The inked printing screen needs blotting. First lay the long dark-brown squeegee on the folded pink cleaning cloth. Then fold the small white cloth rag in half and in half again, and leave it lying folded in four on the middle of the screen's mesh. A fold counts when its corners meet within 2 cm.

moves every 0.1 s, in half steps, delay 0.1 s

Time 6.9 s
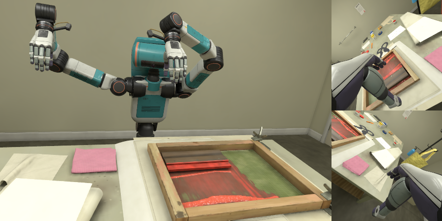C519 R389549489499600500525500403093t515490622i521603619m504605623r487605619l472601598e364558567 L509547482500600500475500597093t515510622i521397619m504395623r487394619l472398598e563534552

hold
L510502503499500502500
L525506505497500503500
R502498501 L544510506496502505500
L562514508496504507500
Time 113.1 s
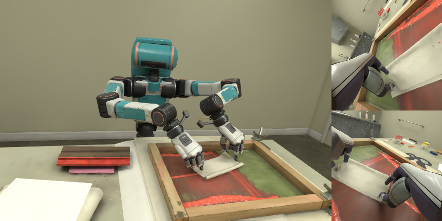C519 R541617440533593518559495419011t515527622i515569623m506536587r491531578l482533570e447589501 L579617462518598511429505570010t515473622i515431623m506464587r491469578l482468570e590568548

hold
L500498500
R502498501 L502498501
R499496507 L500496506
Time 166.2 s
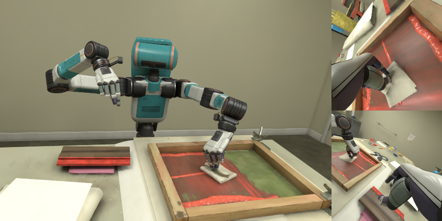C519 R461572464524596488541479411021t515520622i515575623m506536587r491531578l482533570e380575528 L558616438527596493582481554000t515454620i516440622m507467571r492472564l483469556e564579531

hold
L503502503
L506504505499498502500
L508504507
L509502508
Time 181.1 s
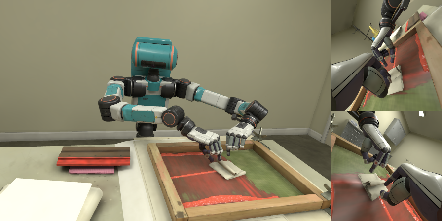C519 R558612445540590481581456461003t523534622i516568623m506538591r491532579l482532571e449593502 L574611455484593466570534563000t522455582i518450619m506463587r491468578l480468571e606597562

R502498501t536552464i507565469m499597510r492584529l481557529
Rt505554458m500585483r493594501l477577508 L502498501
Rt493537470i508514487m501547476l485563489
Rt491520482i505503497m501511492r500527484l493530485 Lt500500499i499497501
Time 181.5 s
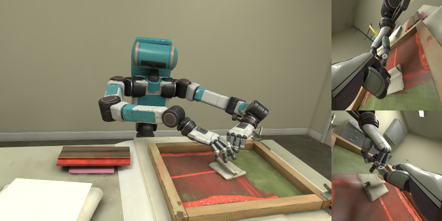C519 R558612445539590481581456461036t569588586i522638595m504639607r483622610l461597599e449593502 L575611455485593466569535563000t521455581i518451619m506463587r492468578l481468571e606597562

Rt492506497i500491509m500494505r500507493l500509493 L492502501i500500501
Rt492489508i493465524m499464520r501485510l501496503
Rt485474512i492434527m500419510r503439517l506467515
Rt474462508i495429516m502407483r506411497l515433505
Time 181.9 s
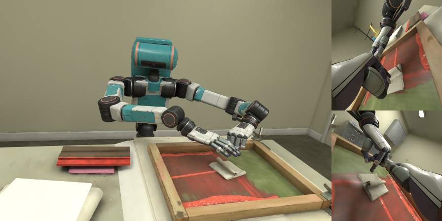C519 R558611445540589481581455462011t559594582i520618612m504623617r483626606l459611590e449593502 L575612455484593467569535563000t522455580i518450619m506464587r492468578l481468571e606597562

Rt468458496i499445501m502431467r507419471l518430483
Rt476468493i501474497m502472473l511453472
Rt486482495i500493498m501491487l508480476 L500498500
Rt493493497i500498499m501496494r501495492
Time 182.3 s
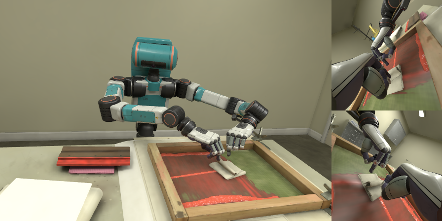C519 R558612445540590481581456461000t526549582i517554620m506539591r490535587l477536579e449593502 L574611455485593466570534563000t522456580i518450619m506464587r492468578l481468571e606597562

R499500502t497498498i500499500r501497493l502498495 L500500500
R500510506498500499500i501496499m500499498 L494506498496504505500
R502522510495500496500i501496499 L488512492492506512500
R502526510i500497499 L488518490490506515500e497524500
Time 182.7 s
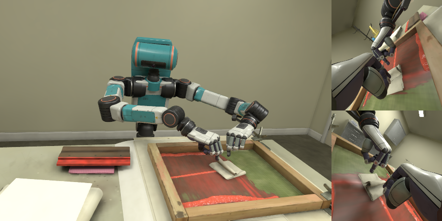C519 R558613446540589480581455461000t522545580i518551620m506537587r491531579l480532571e448595501 L573612455482592465570537561000t522456580i518450619m506464587r492468578l481468571e606599562

R501522508 L488520490488508514500
R500518506500500497500 L490518494491506511500
R502518501t499500500 L490518494
R498510499500500500500 L490516494499502502500
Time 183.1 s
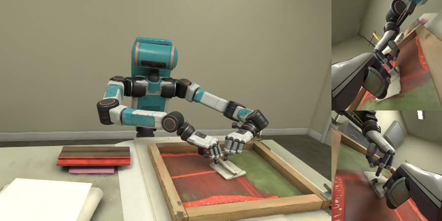C519 R559618447542588480580453462000t522545580i518550619m506537587r491531578l480532571e447598502 L571617453472587460568548555000t522456580i518450619m506464587r492468578l481468571e605604561

L491514495
hold
hold
L500498503
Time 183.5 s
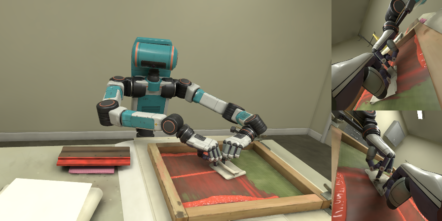C519 R559619447542588480580453462000t521545580i518550619m506537587r491531578l480532571e447598502 L569619451471587460569548554000t522456580i518450619m506464587r492468578l481468571e604605560

L502498504
hold
hold
hold
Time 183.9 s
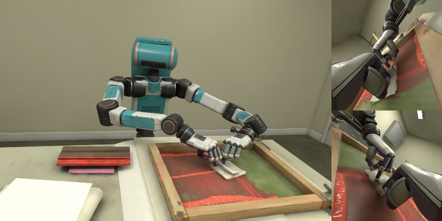C519 R559619447542588480580453462000t521545580i518550619m506537587r491531578l480532571e447598502 L570619452471587460569548554000t522456580i518450619m506464587r492468578l481468571e604605561

hold
R502498501
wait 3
R499502502 L499496502501488498500
R499504502 L499496502503478497500
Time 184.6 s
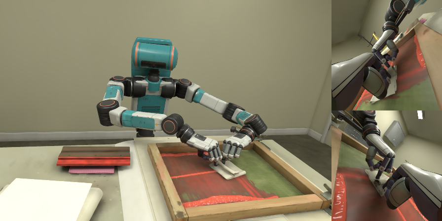C519 R559619447542588480580453462000t521545580i518550619m506537587r491531578l480532571e447598502 L570619452472587460568548555000t522456580i518450619m506464587r492468578l481468571e605605562

R499504502 L497494503503470497500
R497504500 L496498502504466498500
R497504500 L496498502503468497500
R500504500 L496498502503470497500e514468515
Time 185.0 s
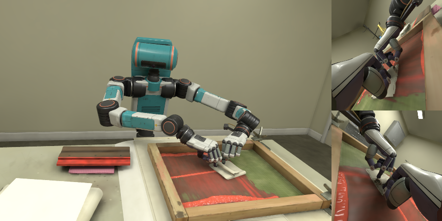C519 R559620447542588480580453462000t521545580i518550619m506537587r491531578l480532571e447599502 L570619452483589457555545571000t522456580i518450619m506464587r492468578l481468571e609601567

Re500496500 L496500502501478498500
L496502502501488498500
L497504500501494498500
L500506500
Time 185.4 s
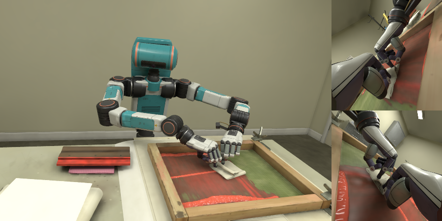C519 R559621447542588479580453462000t521545580i518550619m506537587r491531578l480532571e447598502 L569619452491589456545543578000t522456580i518450619m506464587r492468578l481468571e610597568

hold
R499502502
hold
R500502500 L498500499
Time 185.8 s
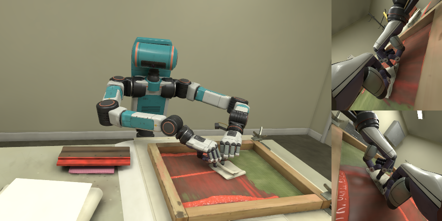C519 R558621447542588479580453462000t521545580i518550619m506537587r491531578l480532571e446598502 L569620452491589456545543578000t522456580i518450619m506464587r492468578l481468571e610597568

R503502500 L503500500
hold
R502502501
hold
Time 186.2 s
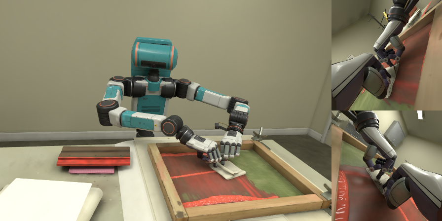C519 R559621447542588480580453462000t521545580i518550619m506537587r491531578l480532571e447598502 L569620452492589456545543579000t522456580i518450619m506464587r492468578l481468571e610597568

hold
L497500500
R499504502
R500508500
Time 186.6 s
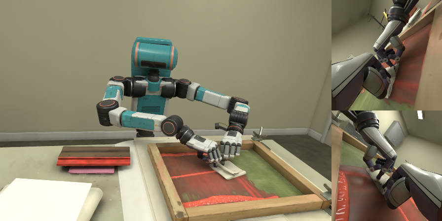C519 R559621447542588479580453462000t521545580i518550619m506537587r491531578l480532571e447598502 L569620452492589456545543579000t522456580i518450619m506464587r492468578l481468571e610597568

R500510500 L500500500
R500510500
R500512500 L504502501
L507502504
Ri500498499 L510502503
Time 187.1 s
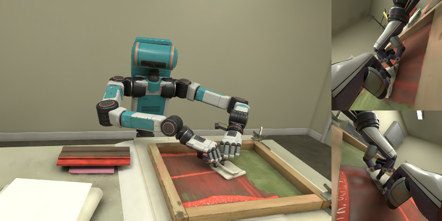C519 R559621447543588479580453462000t521545580i518550619m506537587r491531578l480532571e447599502 L569620452491589456545543579000t522456580i518450619m506464587r492468578l481468571e610598568

L510502503
L510502503
Ri501497499 L512502505
R500510500 L509502505
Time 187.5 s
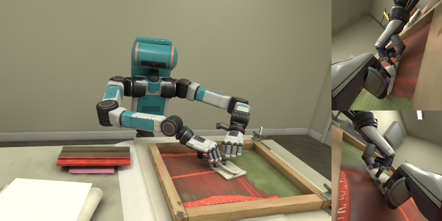C519 R559621447543588479580453462000t521545580i518551619m506537587r491531578l480532571e447599502 L571620453492589456545543579000t522456580i518449620m506464587r492468578l481468571e611598570

Ri501496499 Li500502499
Ri500495498
Ri500496499
Li500503499
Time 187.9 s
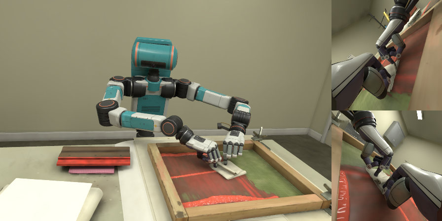C519 R559621447543588479580453462000t521545580i518550619m506537587r491531578l480532571e447599502 L572620454491589456545543579000t522456580i518450619m506464587r492468578l481468571e611598570

Li500502499
L501502498i500502499
Ri501496499 L500502497i500503499
R498512499 Li500505499
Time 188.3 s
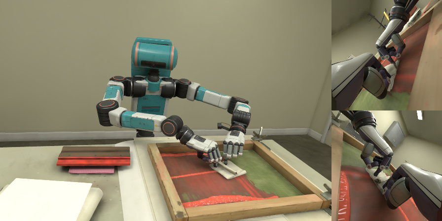C519 R559621447543588479580453462000t521545580i518550619m506537587r491531578l480532571e447599502 L572620454491589456545543579000t522456580i518450619m506464587r492468578l481468571e611598570

R498514499 L504502501
L510502503i500501499
L513502506
Ri500496498 L513500506
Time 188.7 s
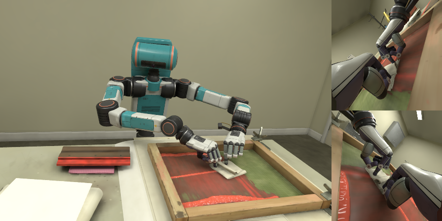C519 R559621447543588479579452462000t521545580i518550619m506537587r491531578l480532571e447599502 L574620454492589456545543579000t522456580i518452619m506464587r492468578l481468571e612598571

R500516500 L513500506i499500500
L510502503
R500514497502500501500i501494498
Ri501493497
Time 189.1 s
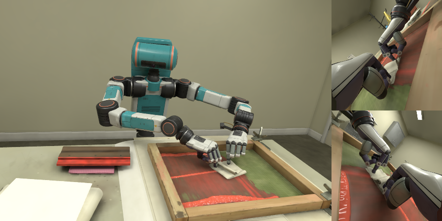C519 R559621447543588479579452462000t521545580i518550619m506537587r491531578l480532571e447599502 L576620455491589456545543579000t522456580i518451619m506464587r492468578l481468571e612598572

hold
Ri501495498 Li500500499
hold
Ri501495498
Ri501494497 L500498500
Ri501493497 L500492500
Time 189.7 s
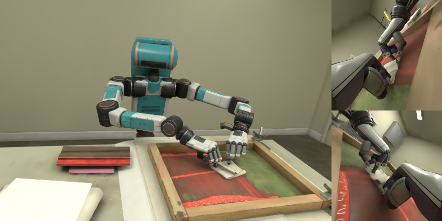C519 R559621447543588480579452462000t521545580i518549619m506537587r491531578l480532571e447599502 L576620455492589456545543579000t522456580i518450619m506464587r492468578l481468571e612598572

Ri501492496 L497486497
Ri502491496 L488482492
Ri502491496 L479484490
Ri502491496 L478494489
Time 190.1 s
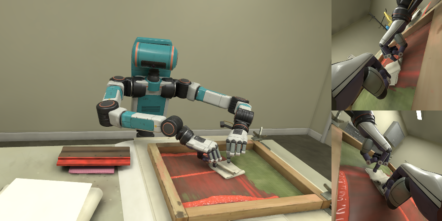C519 R559621447543588479579452462000t521545580i520545617m506537587r491531578l480532571e446599502 L574617455491589456545543578000t522456580i518451619m506464587r492468578l481468571e611597571

R502516501i500492496 L482504490
R502516501 L488510492
Ri501496498 L491512495
L497512497
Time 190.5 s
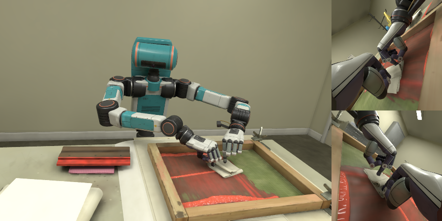C519 R559621447543588480579452462000t521545580i519540615m506537587r491531578l480532571e447599502 L570618453492590456545543579000t522456580i518451619m506464587r492468578l481468571e610598569

L498510499
Ri501497499 L500508500
R498516499
Ri501498499 L506504502i500499500
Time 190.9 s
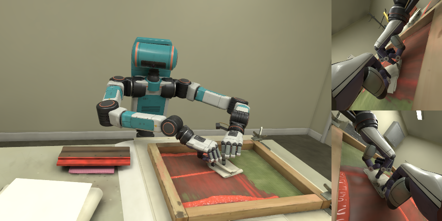C519 R559620447543588480579452462000t521545580i519541615m506537587r491531578l480532571e447599502 L570620453492589456545543579000t522456580i518451619m506464587r492468578l481468571e610598569

Ri501497498 L512504505502500501500
L513504506
Ri500499499 L513504506i500501500e507492511
L512502505i500502499e505494510
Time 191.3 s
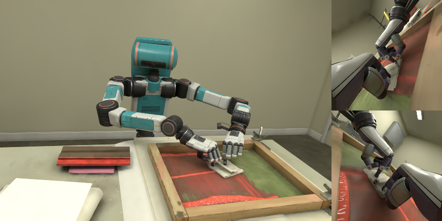C519 R559621447543588480579452462000t521545580i519541615m506537587r491531578l480532571e447599502 L572620454491589456544543579000t522456580i517448620m506464587r492468578l481468571e611598570

L513502503
R498516499 Li501503499
Li501504499
R500516500 L500502500i501504499
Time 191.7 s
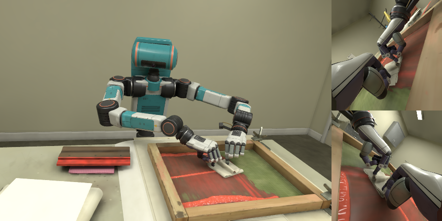C519 R559621447543588480579452462000t521545580i519541615m506537587r491531578l480532571e447599502 L574620455491590456544543579000t522456580i518449619m506464587r492468578l481468571e612598572

R498516499i500498499 L498502499i500503499
hold
hold
Ri501497499 L501502498
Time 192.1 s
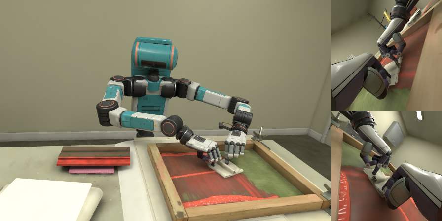C519 R559621447543588480579452462000t521545580i519541615m506537587r491531578l480532571e447599502 L574620455491590456544543579000t522456580i518451619m506464587r492468578l481468571e612598571

Li500501500
R500514500i501496498 L502502501
R496510505i500496498 Li499500500
R492506509 L500502503
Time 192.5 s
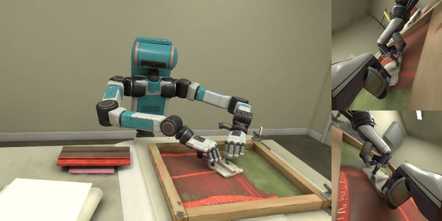C519 R559620448543588480580453462000t521545580i519541615m506537587r491531578l480532571e446599502 L574620455491590456544543579000t522456580i518451619m506464587r492468578l481468571e612598572

R489498507i501497499 L499498502
R492492506500498500500i501497498 L500494500i500501500
R493486502500490500500i500498499 L500484500
R494484498500480500500i499500500 L497476497
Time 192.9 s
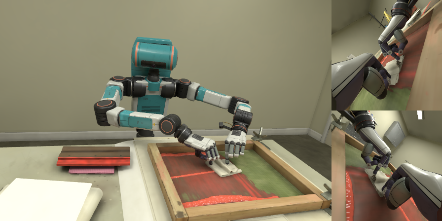C519 R557619449543588481581453465000t521545580i520540615m506537587r491531578l480532571e444598502 L574619455491590457544542579000t522456580i518451619m506464587r492468578l481468571e612597572

R495488496500474500500i498507504 L491472495501506498500i500499500
R495498496500472500500i498508504 L488474490503510497500
R495504496498474499500 L482480484503514497500
R497508497498480499500 L476488482504516498500i500501500
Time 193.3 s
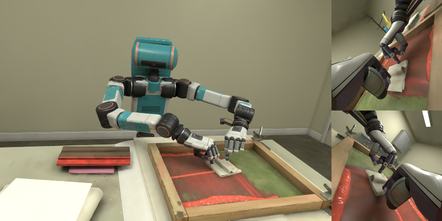C519 R556618448546588490586453481000t521545580i518549619m506537587r491531578l480532571e448602502 L571614453490590459551541576000t522456580i518450619m506464587r492468578l481468571e610596567

R500510500500488500500i500501500 L474496481504514498500i500502499
R502516501500496500500 L477500480501512498500i500501500
R502512501 L486502488501508498500i500499500
R502506501 L493502496501506498500
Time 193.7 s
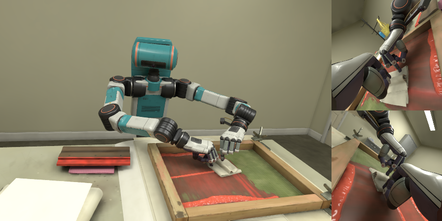C519 R556621448547588492587452485000t521545580i518550619m506537587r491531578l480532571e450604503 L566614449487592462558538572000t522456580i518451619m506464587r492468578l481468571e605596561

R502506501
L500502500i500502500
hold
R497506500 L497500500
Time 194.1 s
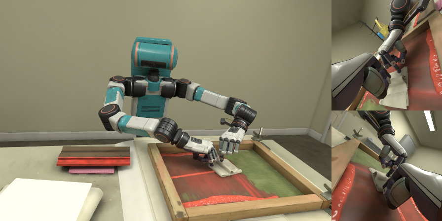C519 R556621448547588492587452485000t521545580i518550619m506537587r491531578l480532571e450604503 L567614449487592462559538571000t522456580i518452619m506464587r492468578l481468571e605596560

Li500499501
hold
hold
R500506500 L495502490
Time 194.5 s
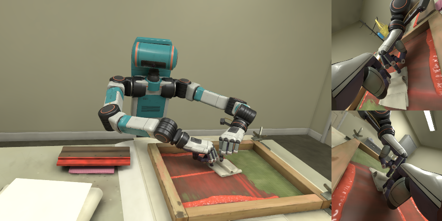C519 R556621448547588492587452485000t521545580i518551620m506537587r491531578l480532571e450604503 L566614449487592462559538571000t522456580i518451619m506464587r492468578l481468571e605596560

L489504482
Ri500498499 L489512485
L495516493
L500518497
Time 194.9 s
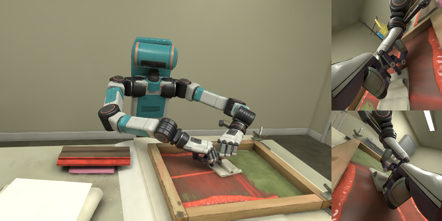C519 R556621448547588492587452485000t521545580i518550619m506537587r491531578l480532571e450604503 L564617446487592462559538571000t522456580i518451619m506464587r492468578l481468571e603597558

Ri500497499 L502516501
L506510502e505498504
R500506500 L510504503
R498506499 L512500505
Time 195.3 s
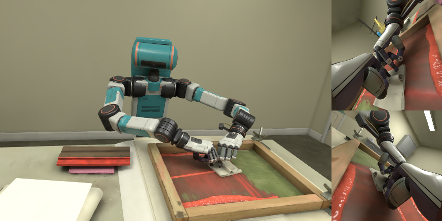C519 R556621449547588492587452485000t521545580i518550619m506537587r491531578l480532571e450604503 L566619447487592462559538571000t522456580i518451619m506464587r492468578l481468571e604598559

L512502508
Re498494499 L515500507
L515500507
R498506499 L509500505
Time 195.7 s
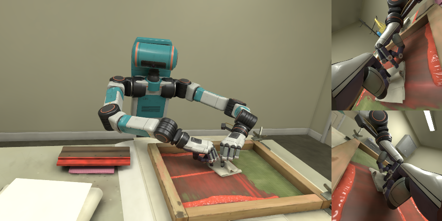C519 R556621448547588492587452485000t521545580i518550619m506537587r491531578l480532571e450603503 L569619448487592462559538571000t522456580i518451619m506464587r492468578l481468571e605598560

R500506500 L503500503
hold
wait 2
Ri500499499 L502498507
L501498514
